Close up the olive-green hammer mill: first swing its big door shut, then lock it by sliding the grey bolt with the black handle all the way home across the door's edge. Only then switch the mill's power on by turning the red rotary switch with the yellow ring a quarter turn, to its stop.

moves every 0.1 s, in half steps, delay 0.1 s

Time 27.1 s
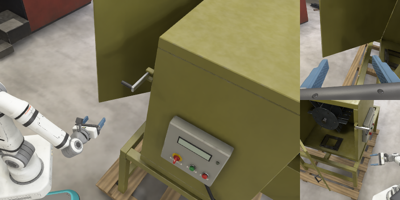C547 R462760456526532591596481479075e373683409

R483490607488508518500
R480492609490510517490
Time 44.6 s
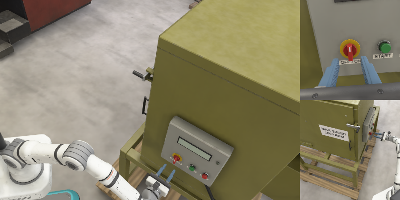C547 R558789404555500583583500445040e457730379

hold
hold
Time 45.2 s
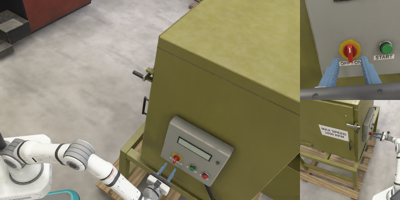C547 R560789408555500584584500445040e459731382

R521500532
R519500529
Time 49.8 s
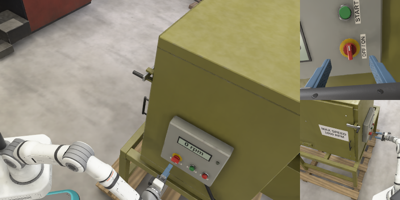C547 R555789400554500584497600502079e456729376

R476500465
R486500478
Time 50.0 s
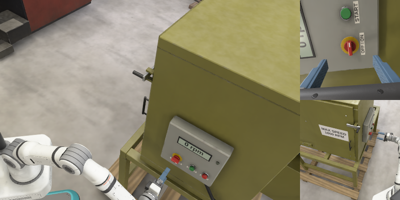C547 R552789395554500584497600502085e455729374

hold
hold
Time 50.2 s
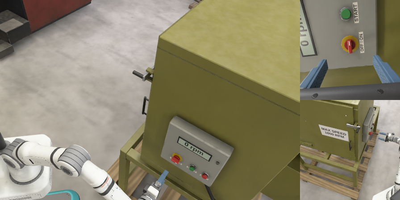C547 R551789393554500584497600502085e454729373

R500500500
hold
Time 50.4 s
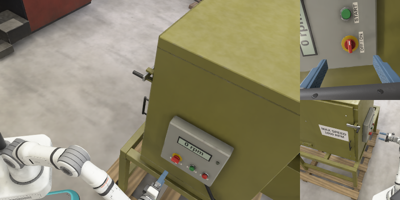C547 R551789393554500584497600502085e454729373

hold
hold
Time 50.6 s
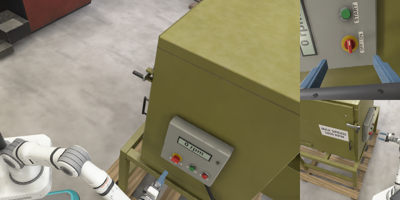C547 R551789393554500584497600502085e454729373

hold
hold
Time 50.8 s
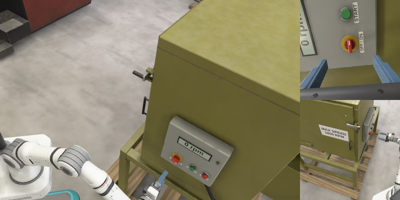C547 R551789393554500584497600502085e454729373

hold
hold
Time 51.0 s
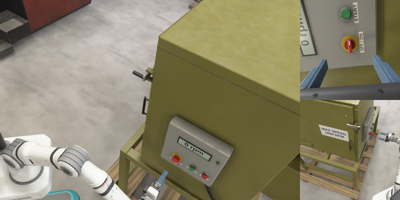C547 R551789393554500584497600502085e454729373

done
